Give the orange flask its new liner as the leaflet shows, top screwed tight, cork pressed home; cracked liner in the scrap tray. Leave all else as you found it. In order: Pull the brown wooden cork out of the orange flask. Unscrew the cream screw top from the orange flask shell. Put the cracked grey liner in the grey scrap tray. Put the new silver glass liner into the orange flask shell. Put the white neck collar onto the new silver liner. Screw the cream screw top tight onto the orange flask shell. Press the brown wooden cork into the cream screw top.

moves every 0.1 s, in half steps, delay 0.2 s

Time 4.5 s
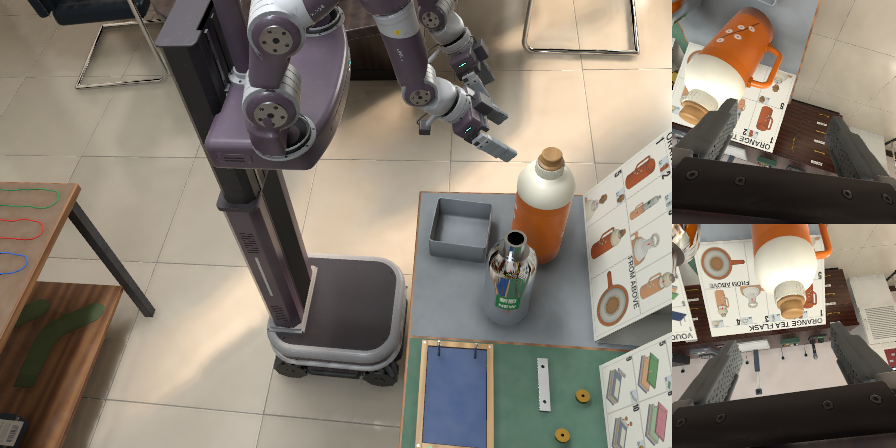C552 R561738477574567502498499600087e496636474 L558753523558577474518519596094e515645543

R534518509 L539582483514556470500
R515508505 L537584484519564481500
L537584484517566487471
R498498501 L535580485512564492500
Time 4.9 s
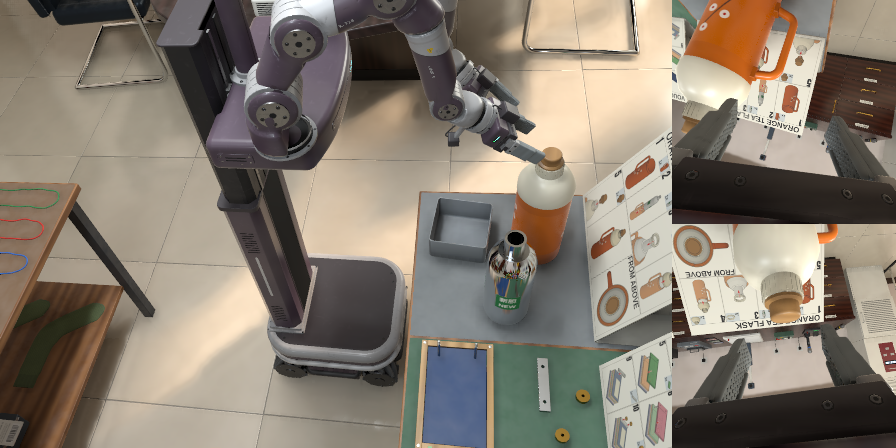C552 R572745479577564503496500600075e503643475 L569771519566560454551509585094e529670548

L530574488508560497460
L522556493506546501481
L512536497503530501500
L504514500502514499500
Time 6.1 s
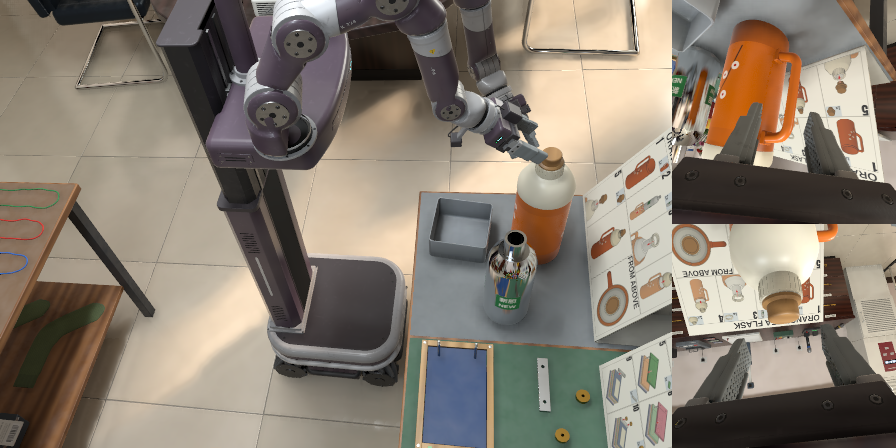C552 R572745479577563503496500600075e503643475 L578791515537562431588500547046e537689558

hold
hold
hold
R510510501 L506508491
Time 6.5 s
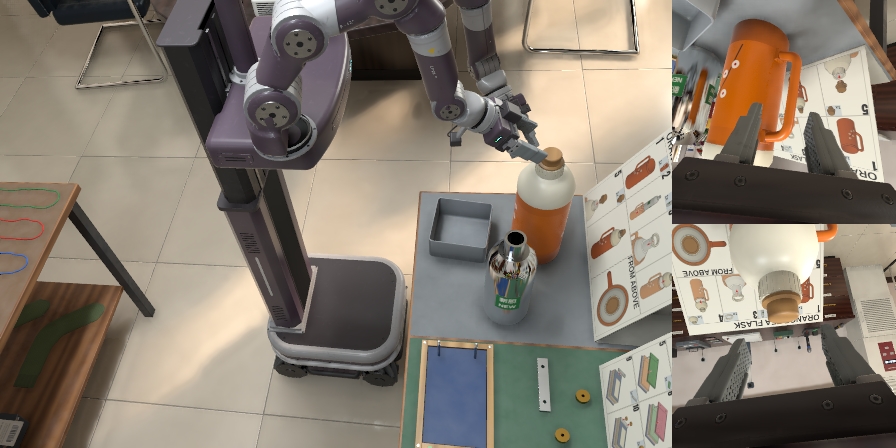C552 R572744479577563503496500600075e503643475 L578791515537562431588500547046e537689558

R520524502500500500486 L515518479500502500500
R530534502 L526528467
R534538502499500498483 L534536460500502500496
R530534502 L534538457
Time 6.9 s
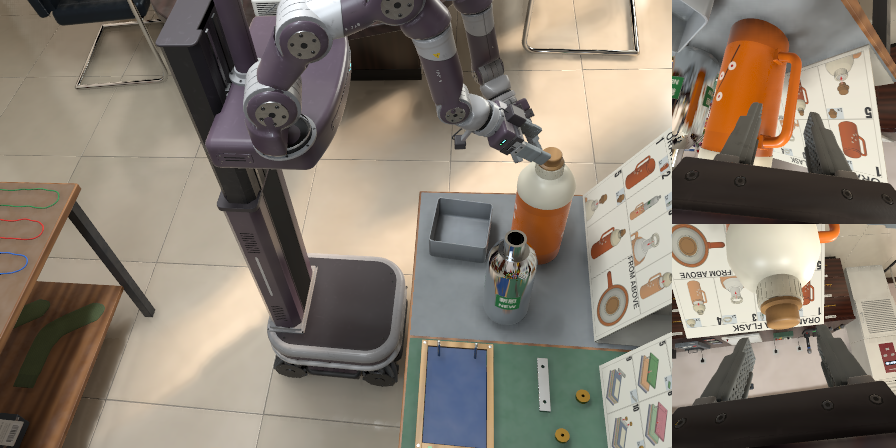C552 R577750479577563503496500600050e507648475 L583796510536562430589500545044e537695555

R523526502 L528534458500500500495
R514516500 L519528467
R507510500500500500479 L513520475
R503504501 L507512481
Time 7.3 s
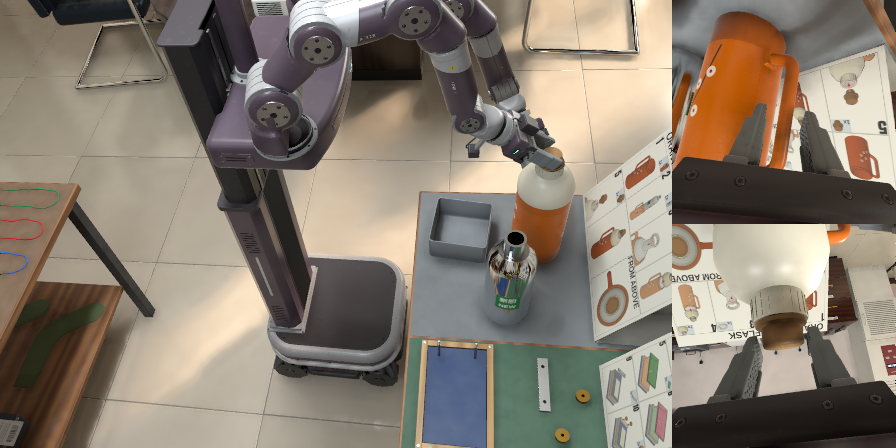C552 R582756480577563503496500600049e511654476 L589803502535563430589501545037e536706550

L504508488
R500504500 L504504495
hold
hold
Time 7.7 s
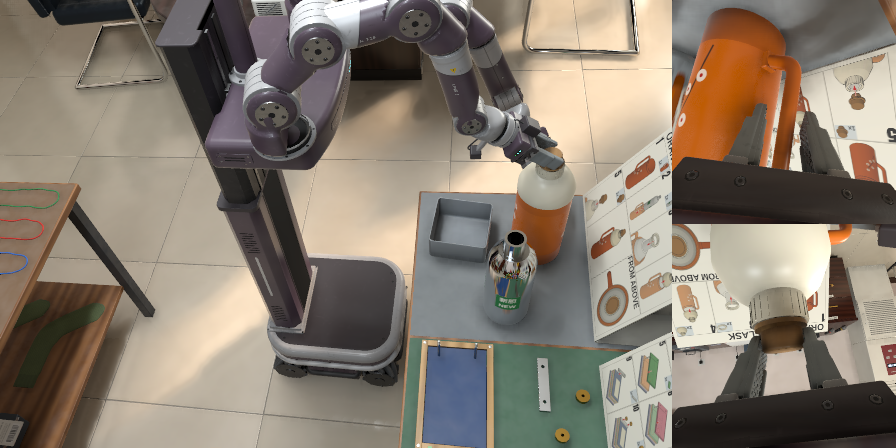C552 R582756479578563503496500600040e512655476 L590805499535562430589500545037e535710549

L498498501500500500470
hold
hold
hold
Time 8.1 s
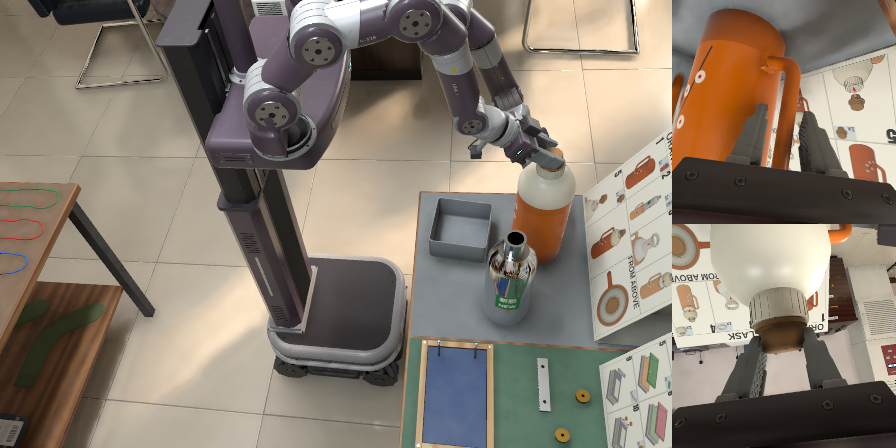C552 R583756479578563503496500600040e512655476 L590805499535562430589500545020e535710549

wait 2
R498498501 L499502498
R498490501 L499504498
R500484500 L497506499
R498476501 L497506499
R497470499
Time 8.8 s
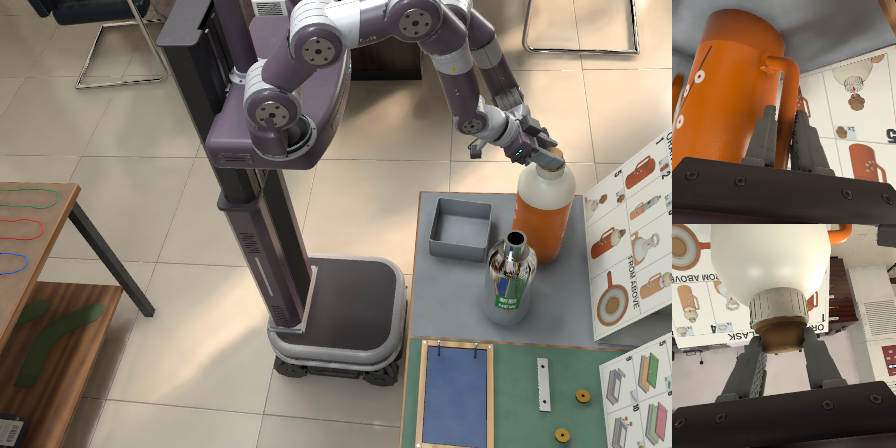C552 R583755480578563503496500600040e511654476 L590805499535562430589500545020e535711549

R495464496 L497504499
R471464481500502500500 L497502499
R444474464500506500500 L497500499
R426500455500510500500
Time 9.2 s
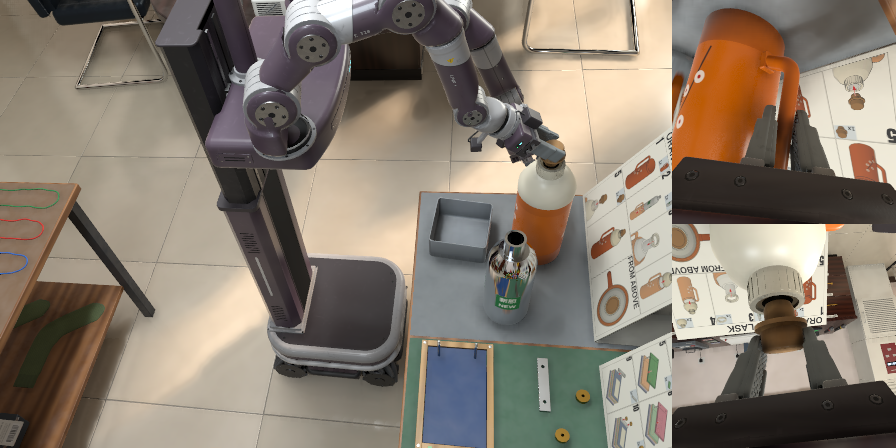C552 R580748478578563503496500600040e507647475 L590805499535562430589500545020e535711549

R418530453500512500500
R422558459500510500500
R430576469500510500500
R436584474500510500500
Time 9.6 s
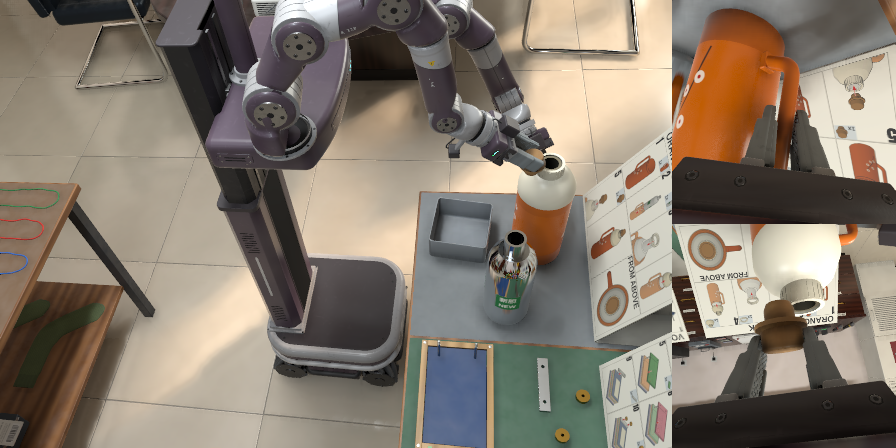C552 R566751470578563498503500600040e505648470 L590805499535562430589500545020e535711549

R435586475500508500500
R435586475500508500500
R436586474500510500500
R440588472500510500500
